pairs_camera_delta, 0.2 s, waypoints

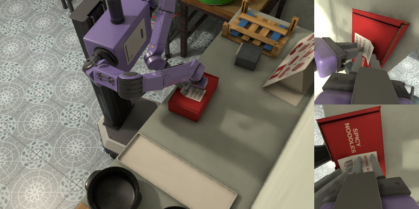R 201 -69 1588, 18 40 90, 87 35 -33, 31. L 130 -96 1585, 70 52 48, -61 10 78, 27. Base. Camera 1387, -6 -55 -83

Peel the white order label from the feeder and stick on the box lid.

R: position x=+1 y=+4 z=+5 rotation rx=-0.1 ry=+0.1 rz=-0.1 grip=-1 | L: position x=-9 y=-22 z=-8 rotation rx=-0.5 ry=-1.5 rz=+0.4 grip=+9 | base forward=+0 left=+0 turn_left=+0.0
